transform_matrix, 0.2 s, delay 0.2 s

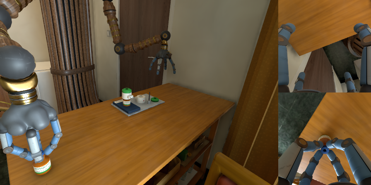R 526 -734 71, 0 0 -100, 49 87 0, 21, tips 0 -19 177, 20 0 177, 0 22 178, -21 1 177. L 599 305 156, 0 0 -100, 0 -100 0, 195, tips 0 110 179, 110 0 179, 0 -110 179, -110 0 179. Base. Camera 953 -932 427, -39 85 -36, 90 43 4
right matrix: -0.871 0.492 0.001 0.526 0.492 0.871 0.001 -0.734 -0.001 0.001 -1.000 0.071; gripper: 0.021; thumb: 0.000 -0.019 0.177; index: 0.020 0.000 0.177; middle: 0.000 0.022 0.178; ring: -0.021 0.001 0.177
left matrix: 1.000 -0.001 -0.002 0.599 -0.001 -1.000 0.002 0.305 -0.002 -0.002 -1.000 0.156; gripper: 0.195; thumb: 0.000 0.110 0.179; index: 0.110 0.000 0.179; middle: 0.000 -0.110 0.179; ring: -0.110 0.000 0.179
base: 0.000 0.000 0.000

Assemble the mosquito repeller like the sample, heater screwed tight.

right matrix: -0.871 0.492 0.000 0.529 0.492 0.871 0.002 -0.721 0.001 0.001 -1.000 0.105; gripper: 0.023; thumb: 0.000 -0.021 0.178; middle: 0.001 0.022 0.178; ring: -0.022 0.001 0.178
left matrix: 1.000 -0.001 -0.003 0.599 -0.001 -1.000 0.003 0.305 -0.003 -0.003 -1.000 0.156
